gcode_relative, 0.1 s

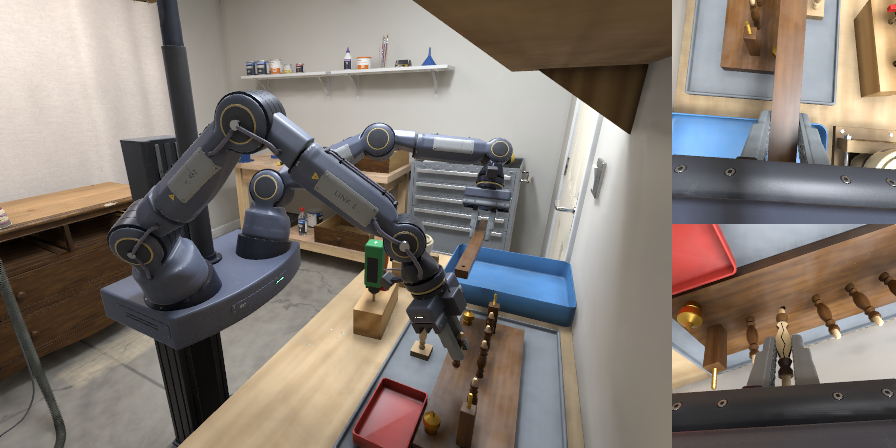R 660 -53 129, 45 10 -89, 14 97 18, 15. L 636 323 204, -1 -49 -87, -100 1 0, 25. Base. Camera 722 -597 542, -46 82 -33, 88 48 -1

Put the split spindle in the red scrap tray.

T1 G91 G1 X-2.9 Y-4.5 Z-1.6 A3.1 B1.4 C-1.9 S1.4
T2 G91 G1 X0.0 Y0.0 Z0.0 A0.0 B0.0 C0.0 S10.4
